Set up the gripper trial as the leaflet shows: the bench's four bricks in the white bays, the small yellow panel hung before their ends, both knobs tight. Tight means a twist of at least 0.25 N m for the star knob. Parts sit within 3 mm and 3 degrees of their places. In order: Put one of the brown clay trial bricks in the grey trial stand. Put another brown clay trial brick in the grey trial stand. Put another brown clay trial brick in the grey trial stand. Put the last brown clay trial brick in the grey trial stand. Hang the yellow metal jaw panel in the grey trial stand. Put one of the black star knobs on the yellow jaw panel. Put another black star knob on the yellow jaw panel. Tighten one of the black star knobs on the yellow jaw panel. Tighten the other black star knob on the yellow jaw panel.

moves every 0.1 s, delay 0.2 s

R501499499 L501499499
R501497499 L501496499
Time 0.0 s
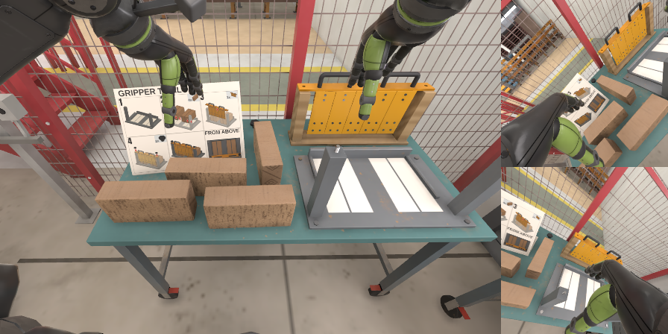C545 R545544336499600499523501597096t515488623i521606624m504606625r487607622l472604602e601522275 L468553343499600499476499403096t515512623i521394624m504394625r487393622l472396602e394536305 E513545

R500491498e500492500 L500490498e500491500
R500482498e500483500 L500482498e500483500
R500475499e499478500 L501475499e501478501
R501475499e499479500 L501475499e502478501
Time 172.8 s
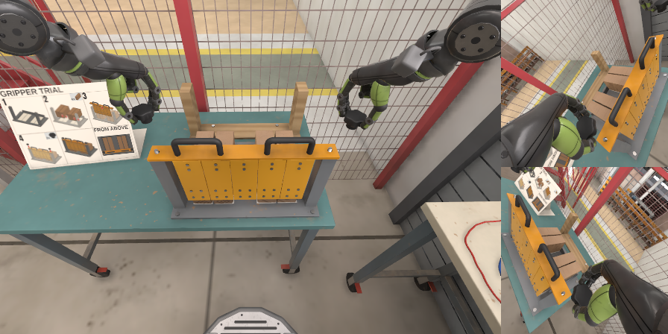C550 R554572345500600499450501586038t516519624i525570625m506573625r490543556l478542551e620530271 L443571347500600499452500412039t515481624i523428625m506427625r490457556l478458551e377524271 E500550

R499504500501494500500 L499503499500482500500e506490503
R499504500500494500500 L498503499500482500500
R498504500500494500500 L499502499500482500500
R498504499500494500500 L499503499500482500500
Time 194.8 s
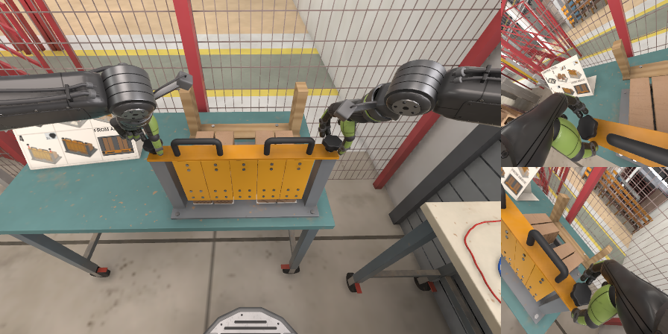C550 R550593350501600499462501593053t515513624i524581626m507581626r490540566l479539559e615532278 L439596348500600501571500429053t515487624i523419625m506419625r490460566l478461559e388536291 E500550

R500499500500463500500e501524507 L500500498499463499500e530480516
R500500500500463500500e497532513 L500498499500463500500e533476514
R501501498499470500500 L500498499500470500500e526482510
R500499498500485500500e497512506 L500498499500486500500
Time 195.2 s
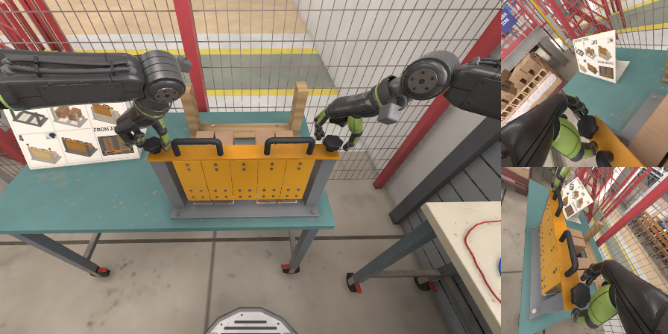C550 R550593350501600500419500559053t515513624i524581626m507581626r490540566l479539559e617538278 L439596348500600500597500477053t515487624i523419625m506419625r490460566l479461560e400531299 E500550

hold
R498499498500500500500
R499498499
L500499500500500500500
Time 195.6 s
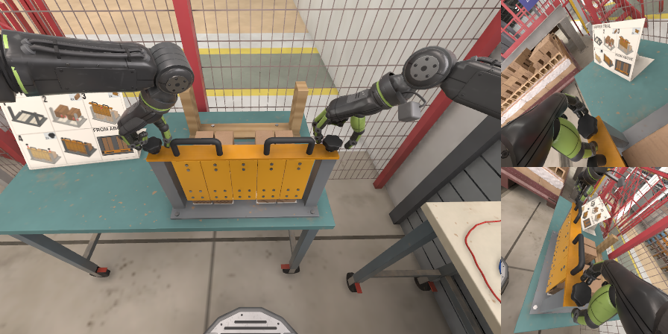C550 R550593349500600500409500542053t515513624i524581626m507581626r490540566l479539559e616545280 L439595348500600500600500497053t515487624i523419625m506419625r490460566l479461560e407526301 E500550

L500500500
hold
hold
R498500498 L498499498
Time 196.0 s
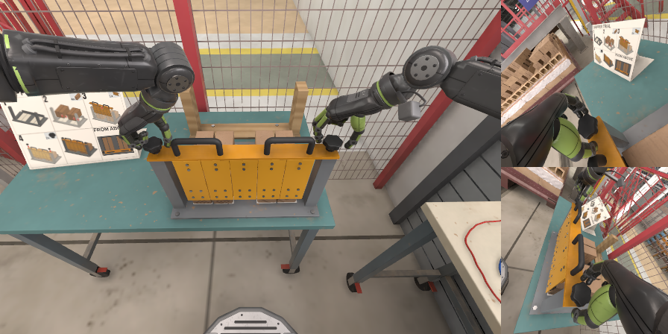C550 R550593350500600500409500542053t515513624i524581626m507581626r490540566l479539559e616545281 L439596348500600500600500497053t515487624i523419625m506419625r490460566l479461560e407526301 E500550

hold
hold
hold
R500499499500502500500t500506500i500494500m500494500 L500500499500502500500t500494500i500506500m500506500
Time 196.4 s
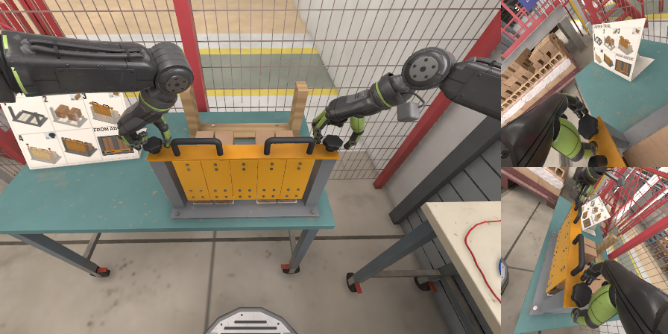C550 R550593350500600500409500542053t515513624i524581626m507581626r490540566l479539559e616545281 L438596348500600500600500497053t515487624i523419625m506419625r490460566l479461560e407527301 E500550

R500499499500505500500t500502500i500499500m500499500 L500500499500505500500t500498500i500501500m500501500
R500498499500510500500t501509499i499496499m499496499r500500499l500500499 L499499499500510500500t500491499i500504500m500504499r500500499l500500499
R499498499501517500500t500504500i500495500m500495500r500500501l501500500 L499498498500517500500t500496500i500505500m500505500r500500499l500501500
R498498498501526500500t500504500i500495500m500495500r500500501 L499499498500526500500t500496500i500505500m500505500r501500500e486495490
R498498498501533500500t500498500i500501500m500495500l500500501 L499499499501534500500t500501500i500501500m500499500r500500501
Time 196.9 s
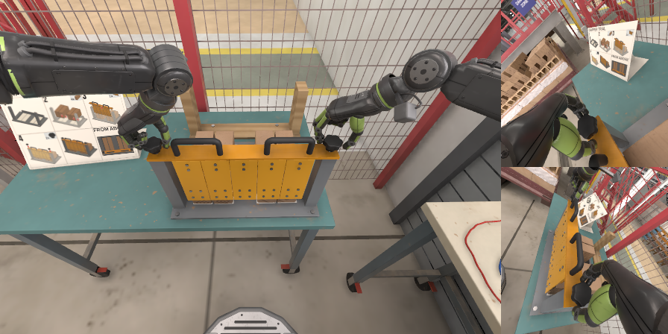C550 R550593350500600500415500552043t515519624i523577625m506577625r490540566l479539559e618544279 L438596348500600500599500486044t515481624i523423625m506423625r490460566l479461559e404526300 E500550

R499498499500537500500t502505499i500499499m500498499r500500499 L500499499501537500500t500493499i500504499m500502499r500500499l500500499
R499498499500539500500t502513498i499495499m500495498r500500497l500500498 L500499499500539501500t501485497i499507499m500506498r500500497l501500498
R499498499501539501500t502520496i499490499m499491497 L499499499500539501500t501481496i499509499m500509498r500500497l501500497e473503477
R499498499501542501500m499489497r500500497l501500497 L499499499500541500500t500482496r500500497
